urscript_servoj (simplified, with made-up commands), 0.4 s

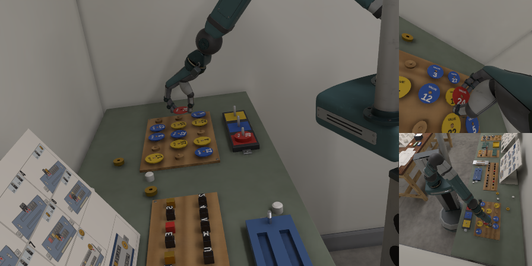R joints -41 38 102 2 0, 506 413 75, 0 0 -100, 75 66 0, 43, tips 15 17 124, 21 75 126, 4 74 125. Torso joints 683. Base. Camera -567 743 508, 85 -30 -42, -38 -92 -11
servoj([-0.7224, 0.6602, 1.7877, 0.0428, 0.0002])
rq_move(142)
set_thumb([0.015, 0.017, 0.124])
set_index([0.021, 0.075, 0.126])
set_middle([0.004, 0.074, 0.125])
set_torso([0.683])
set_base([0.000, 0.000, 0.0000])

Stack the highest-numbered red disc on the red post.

servoj([-0.7652, 0.4682, 2.1530, -0.1221, -0.0015])
rq_move(181)
set_thumb([0.016, 0.028, 0.123])
set_index([0.021, 0.067, 0.125])
set_middle([0.004, 0.071, 0.124])
